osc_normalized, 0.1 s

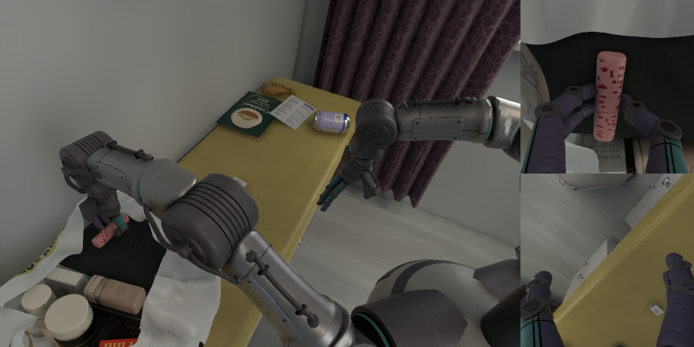R 274 33 190, 0 0 -100, 0 100 0, 83, tips 0 -50 96, 8 49 97, -8 49 97. L 351 456 139, 5 5 -100, -71 -70 -7, 13, tips 0 13 96, 8 -12 97, -8 -12 97. Camera -68 365 637, 68 -29 -68, -32 -94 9

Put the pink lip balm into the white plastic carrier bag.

[0.000, 0.000, 0.000, 0.000, 0.000, 0.000, -1.00, 0.000, 0.000, 0.000, 0.000, 0.000, 0.000, 0.000, 0.000, 0.000, 0.002, -0.001, -0.008, 0.000, 0.000, 0.000, 1.00, 0.000, 0.031, 0.010, 0.000, -0.022, 0.006, 0.000, -0.022, 0.006]
